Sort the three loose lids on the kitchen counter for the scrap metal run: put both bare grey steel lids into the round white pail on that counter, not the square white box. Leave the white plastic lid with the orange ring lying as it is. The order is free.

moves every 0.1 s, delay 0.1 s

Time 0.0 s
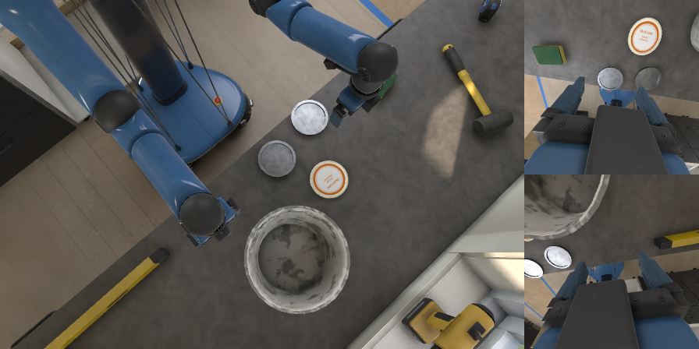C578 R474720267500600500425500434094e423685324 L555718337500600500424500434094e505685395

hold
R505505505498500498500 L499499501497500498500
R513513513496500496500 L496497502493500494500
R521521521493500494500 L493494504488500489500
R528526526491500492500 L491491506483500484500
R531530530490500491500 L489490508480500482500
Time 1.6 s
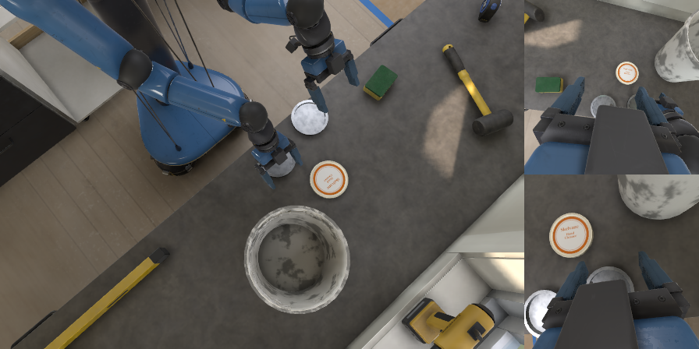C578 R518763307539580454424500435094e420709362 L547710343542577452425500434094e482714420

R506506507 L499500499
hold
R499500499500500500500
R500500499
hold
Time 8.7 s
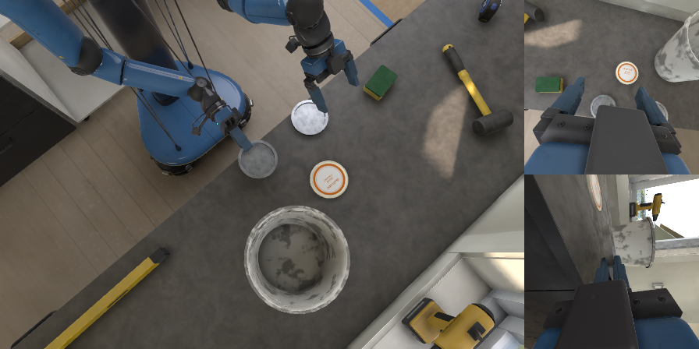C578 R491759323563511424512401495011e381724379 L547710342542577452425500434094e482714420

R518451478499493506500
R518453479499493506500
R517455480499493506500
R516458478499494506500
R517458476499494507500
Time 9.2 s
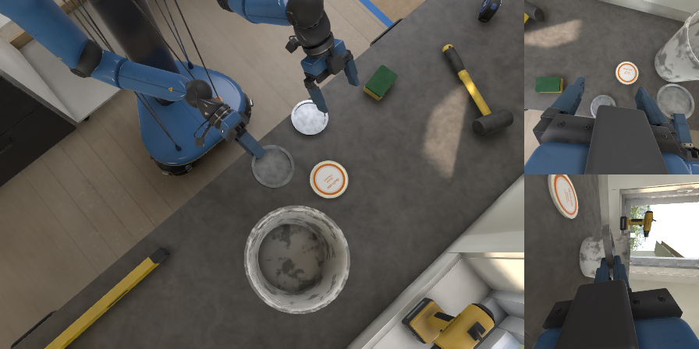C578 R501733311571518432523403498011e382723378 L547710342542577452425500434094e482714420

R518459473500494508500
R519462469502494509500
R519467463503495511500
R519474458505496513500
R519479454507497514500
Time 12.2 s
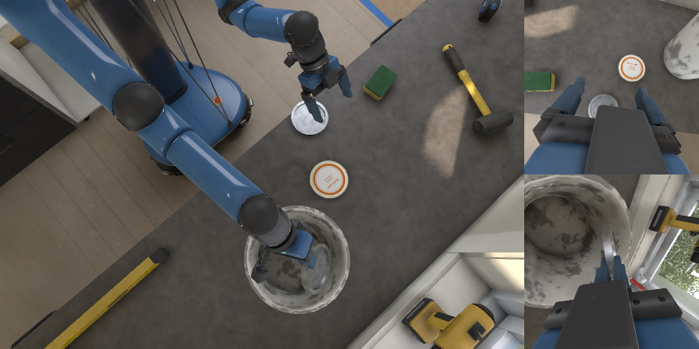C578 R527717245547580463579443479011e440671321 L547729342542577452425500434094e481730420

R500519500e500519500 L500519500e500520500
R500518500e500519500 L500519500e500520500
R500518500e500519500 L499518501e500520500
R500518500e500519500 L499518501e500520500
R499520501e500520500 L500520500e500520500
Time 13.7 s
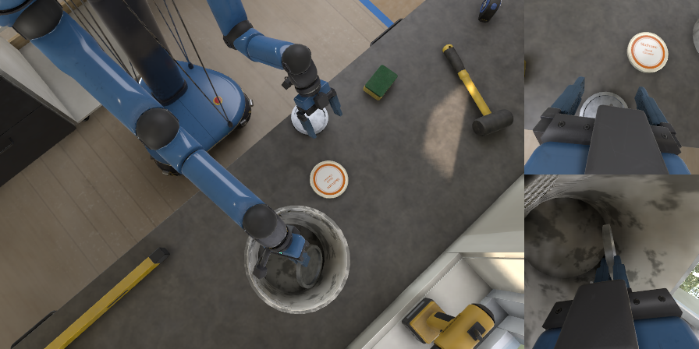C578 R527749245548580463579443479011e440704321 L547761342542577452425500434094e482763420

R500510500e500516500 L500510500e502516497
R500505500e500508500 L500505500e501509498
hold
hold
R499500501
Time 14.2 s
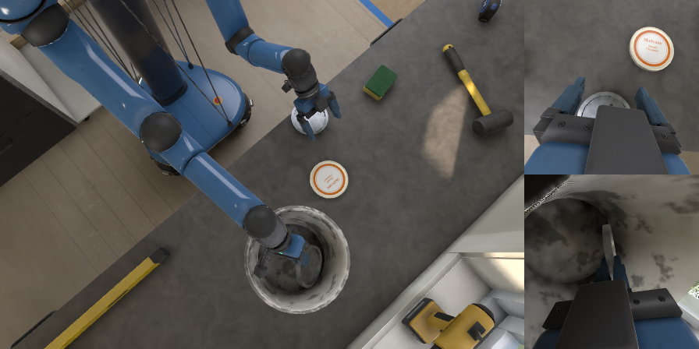C578 R527753245548580462579443479011e440710321 L547765342542577451425500434094e482769419

hold
hold
R500500500500500500529
hold
hold
hold
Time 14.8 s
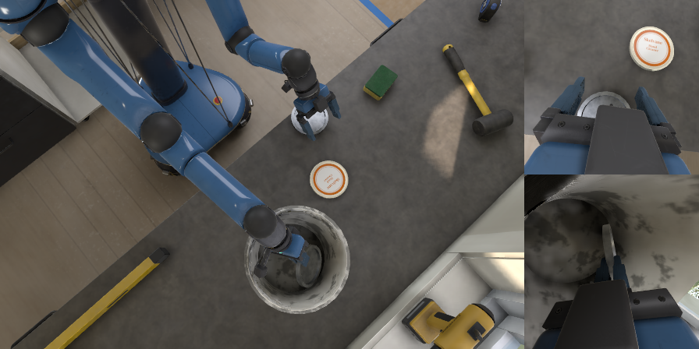C578 R527753245548580462579443479011e440710321 L547765342542577452425500434094e482769419

hold
hold
hold
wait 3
L499511501
L499521502
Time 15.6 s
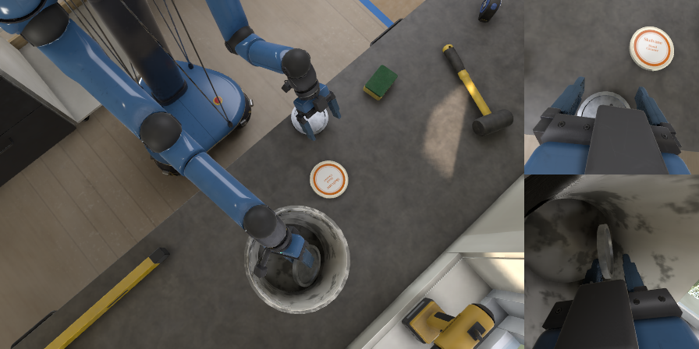C578 R527753245548580462579443479040e440710321 L547765342542577452425500434094e482769419

L499518502
L498510503
L494505506
L492501508
L495500506
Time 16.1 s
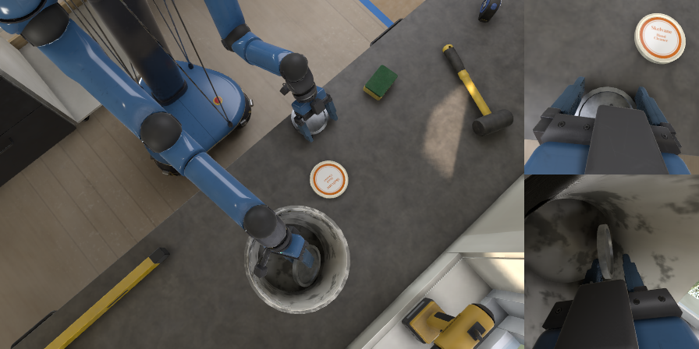C578 R527753245548580462579443479040e440710321 L546773344542577452425500434094e479772424

hold
hold
L500500500
hold
hold
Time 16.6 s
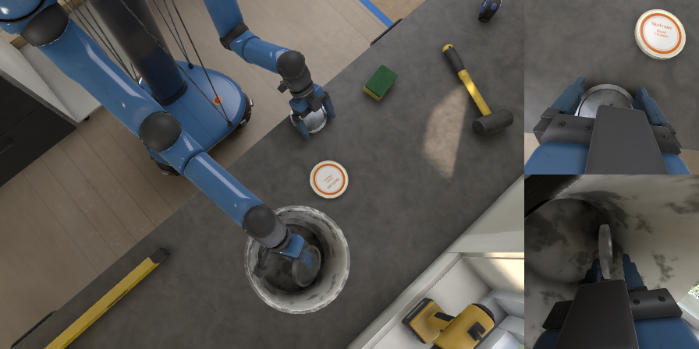C578 R527753245548580462579443479040e440710321 L545773345542577452425500434094e478772425

R500489504501499501500 L495500505
R501477508 L491500510
R502466512501499500500 L490500511
R500460518501498500508 L492499509
R499453524501498499500 L496494504
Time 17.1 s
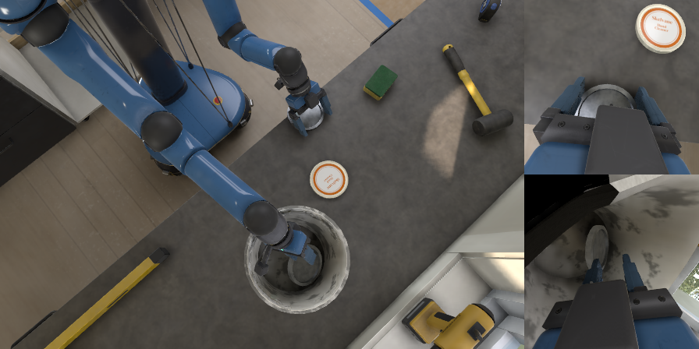C578 R527744248547580464580444479040e441710321 L542773349542577452425500434094e475774428

R496453530500499497500 L502488501
R494455536499499495500 L512483505499499501500
R492462541499499494500 L521479510499498502500
R491474548499500493500 L530475513498496503500
R490488553499500492500 L536472513498494504500
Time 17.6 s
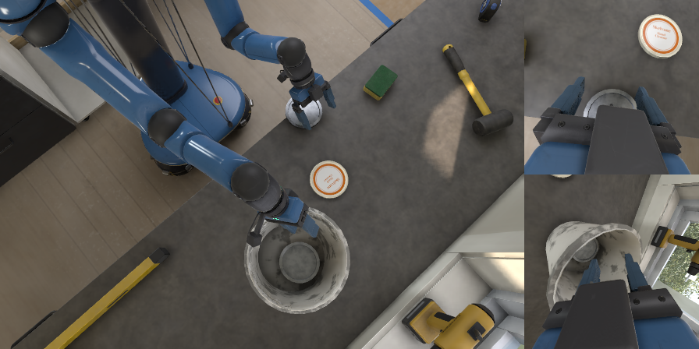C578 R525719265554576464576438482048e442720327 L546766352542577451426498433094e480772425

R490502554499499492500 L538471513498493505500
R490514554499499492500 L538471512498492505500
R490522553499500492500 L538470512498492505500
R491525551499500492500 L536471511497493504500
R491527550499499492500 L529476509498494503500
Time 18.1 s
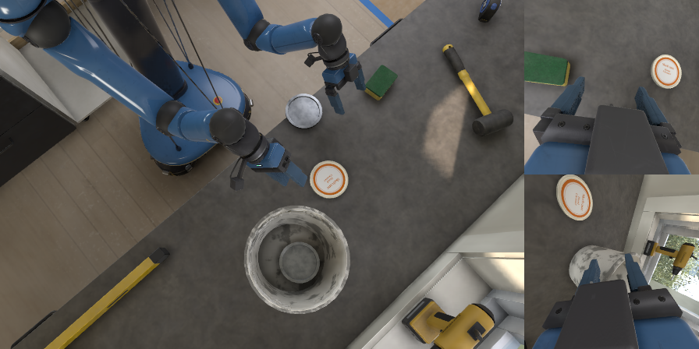C578 R520722295565566463565426484048e437744344 L567750358541579454436489424094e499761419

R491529550499499493500 L520483507499496502500
R491529549500499493500 L510491504499498501500
R491530549500499492500 L503497501
R491530548500499492500
R492530548499499492500
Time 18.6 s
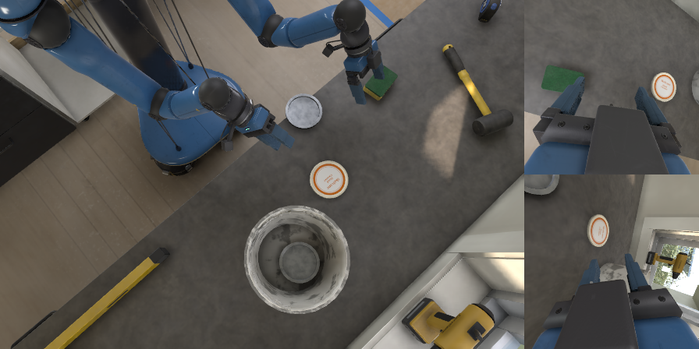C578 R515737323575555463554417486048e421764363 L577742361540579454441484421094e508755417

R493531548499499492500
R493532547500499492500
R495533546500498491500
R498535544499498490500
R505538539498498488500
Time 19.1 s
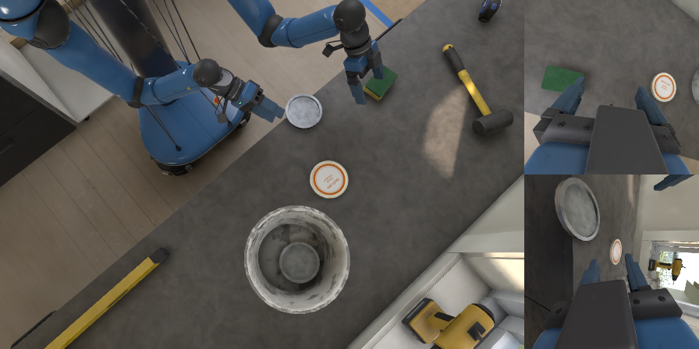C578 R512755349583542463540409488048e397776378 L577742361541579454441484421094e508755417

R513539532498497486500
R521532521497496485500
R526521511496497484500
R524510505496498487500
R518502502497498491500
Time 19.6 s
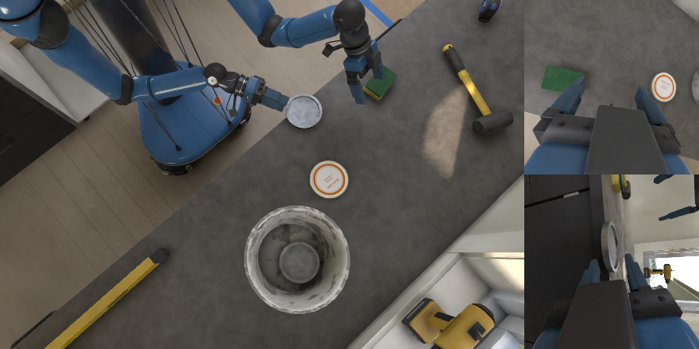C578 R520773364593516466515401495048e387778381 L577742361541579454441484421094e508755417

R510498500499499495500
R503499499
hold
hold
hold
hold
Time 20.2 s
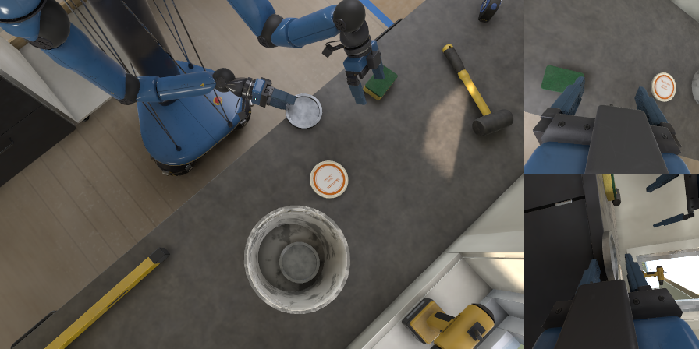C578 R525774365594507467507400498048e390777381 L577742361541579454441484421094e508755417

R500500500500500500460
R500500500500500500460
R499499500500500500460
hold
R500500500500500500465
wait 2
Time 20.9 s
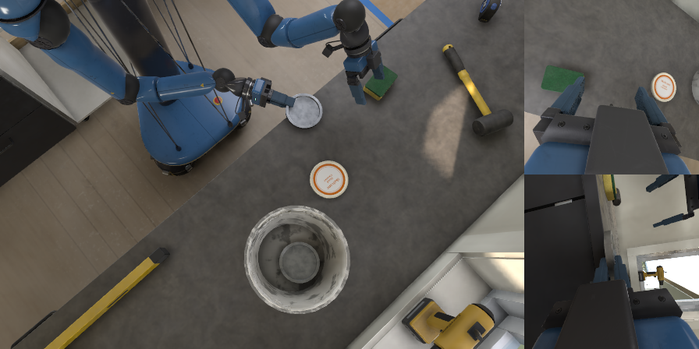C578 R525773365594507467507400498012e390777381 L577742361541579454441484421094e508755417

hold
R500498497
R500494492500500501500
R499486485499501501500
R499476477499502501500
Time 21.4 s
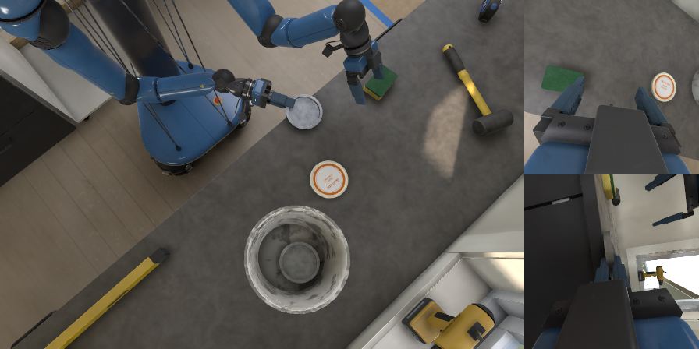C578 R525772363594507467507400498011e390777381 L577742361541579454441484421094e508755417

R499469469499502502500
R499464463498503502500
R500462459498503502500
R500461458498503502500
R499462458498503502500
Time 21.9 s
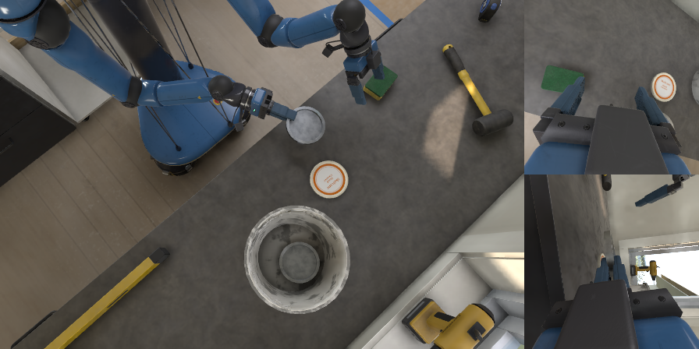C578 R525755345592510463510401500011e396776377 L577742361541579454441484421094e508755417

R500462457498503502500
R500463456498503503500
R500463456498503503500
R500464456498503502500
R499465455498503502500
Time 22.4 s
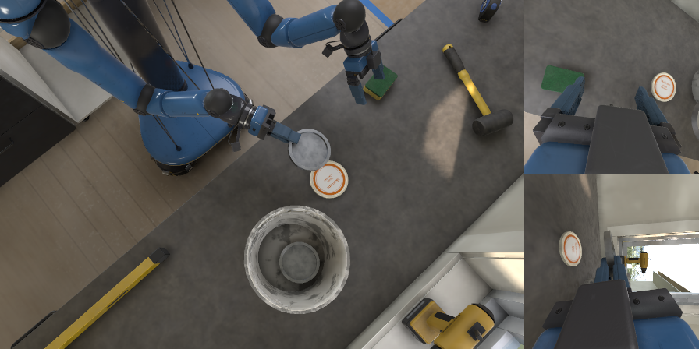C578 R524734321590513458516401503011e409771368 L577742361541579454441484421094e508755417

R499467454499504503500
R499470453500504504500
R499474451502504505500
R498477448503505507500
R498483453503505507500
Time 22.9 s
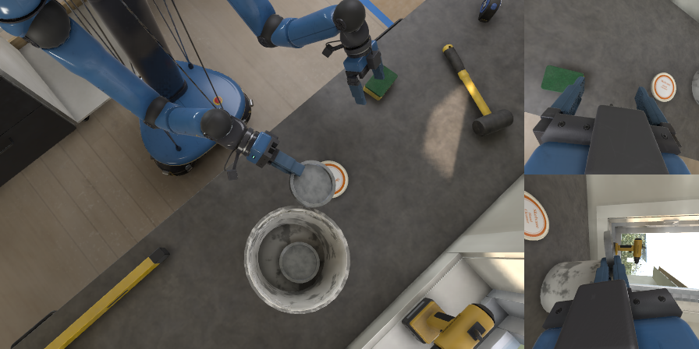C578 R524717294586519452522403502011e422760352 L577742361541579454441484421094e508755417

R498490464503504506500
R499495477502503504500
R499497491
hold
hold
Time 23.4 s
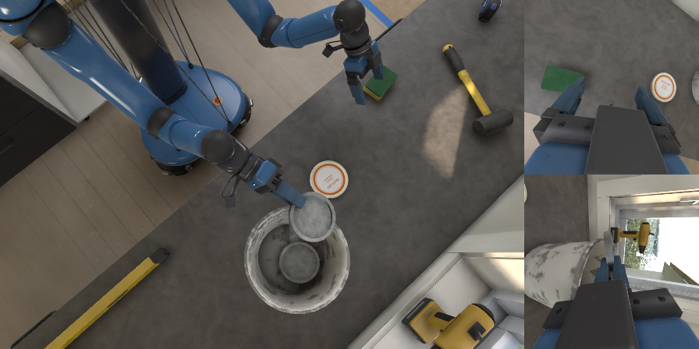C578 R523712277581529448531405496011e428750342 L577742361541579454441484421094e508755417

hold
hold
R500499489502501502500
R500500476504502506500
R502505465506503510500
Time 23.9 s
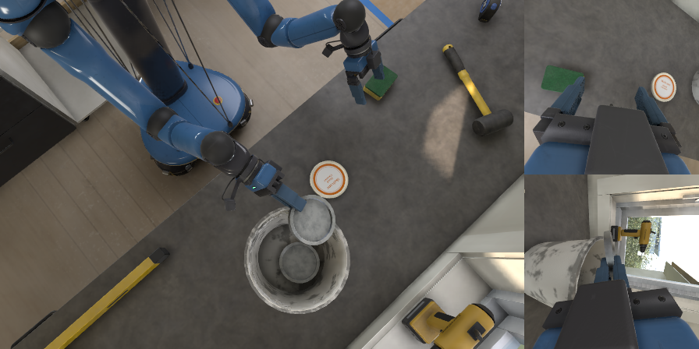C578 R523712274579532448534406494011e429749340 L577742361541579454441484421094e508755417

R504512458508503514500
R507521459509501517500
R509529465510499518500
R509537472509499518500
R507542478508499516500
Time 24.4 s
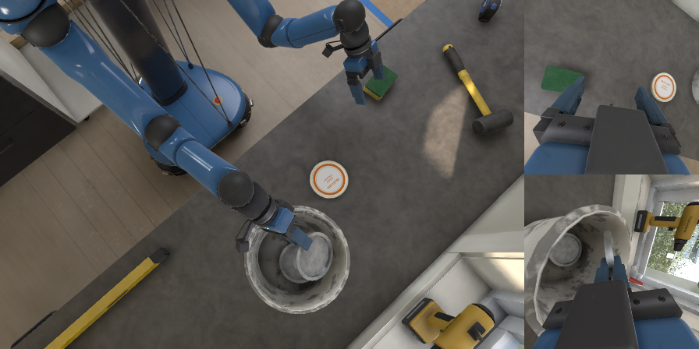C578 R526723253565561454559422479011e436729327 L577742361541579454441485421094e508755417

R505544485507498514500
R503544489506498511500
R501539494504499508500
R499531498502500505500
R499521500501500503500
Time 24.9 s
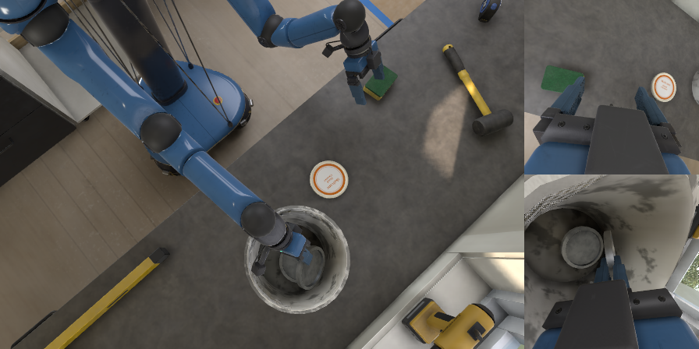C578 R528746246550578464574439472011e440711321 L577742361541579454441484421094e508755417

R499514500500499502529
R499507500
hold
hold
R500500501
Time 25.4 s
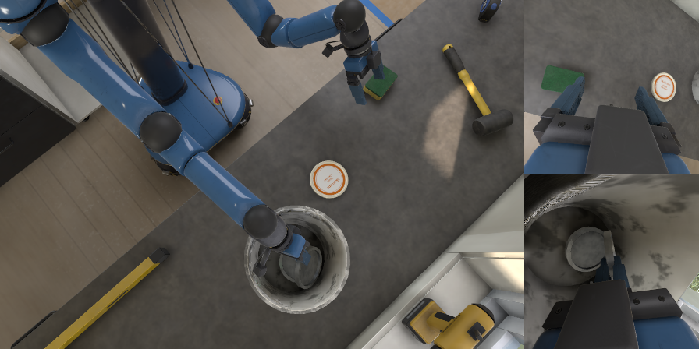C578 R528751246549580465576441473016e440709321 L577742361541579454441484421094e508755417

hold
hold
hold
hold
hold
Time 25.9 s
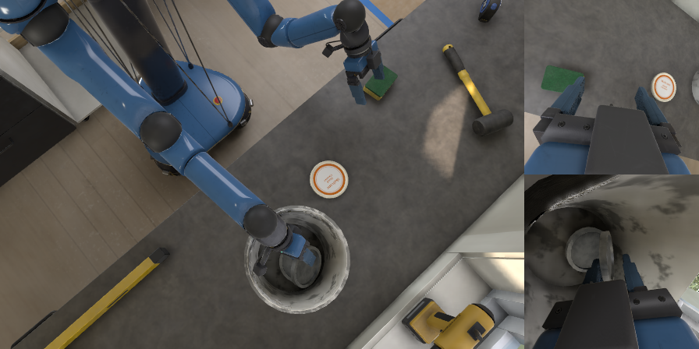C578 R528752246549580465576441473040e440710321 L577742361541579454441484421094e508755417

hold
hold
R499489500
R498477501
R495466503499500499500
R492460506499499498540
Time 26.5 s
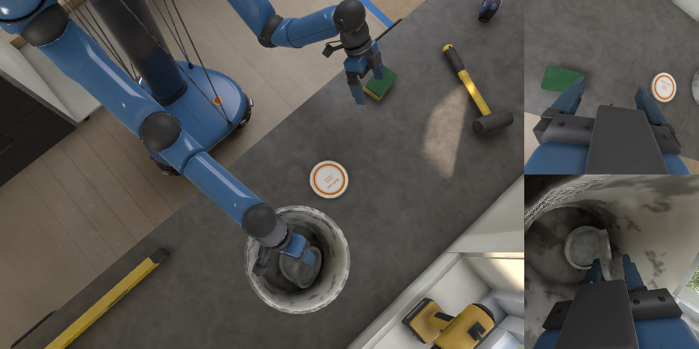C578 R528747246549580464576441473040e440709321 L577742361541579454441484421094e508755417

R489454509498499497540
R486450512497500496540
R482451516497500496540
R480455518497501495540
R483464515497501496527
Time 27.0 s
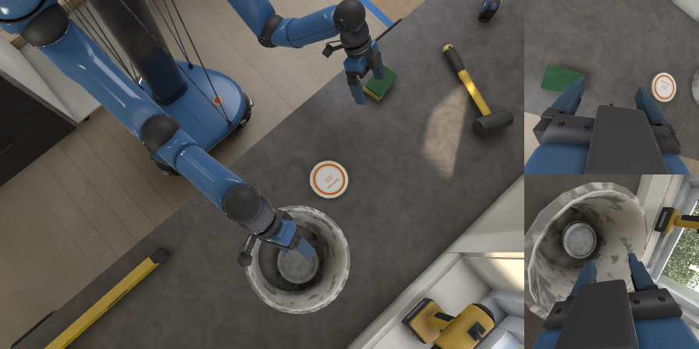C578 R521722252554575461572435476067e438717322 L577742361541579454441484421094e508755417

R488474511498500497500
R494486506
hold
hold
hold
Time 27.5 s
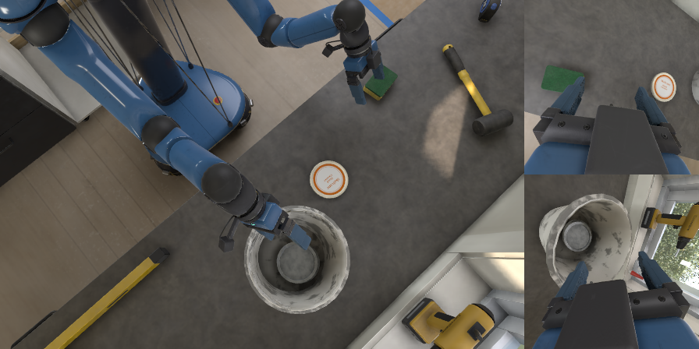C578 R515710257557571458569431478094e437721323 L577742361541579454441484421094e508755417

hold
hold
hold
hold
hold
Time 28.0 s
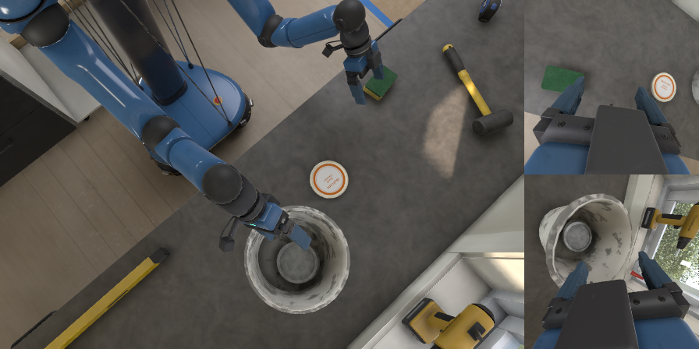C578 R515710257557571458569431478094e437720323 L577742361541579454441484421094e508755417

hold
hold
hold
hold
hold
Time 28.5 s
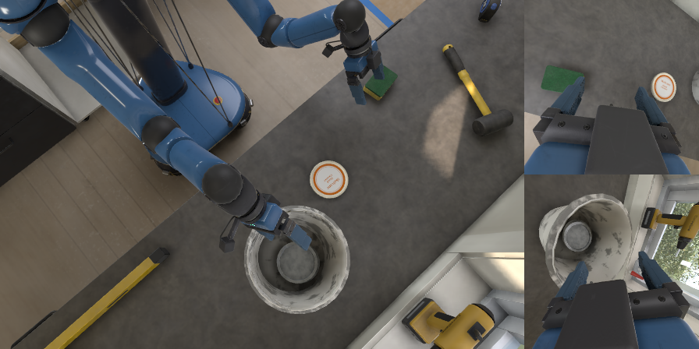C578 R515710257557571459569431478094e437720323 L577742361541579454441484421094e508755417

done
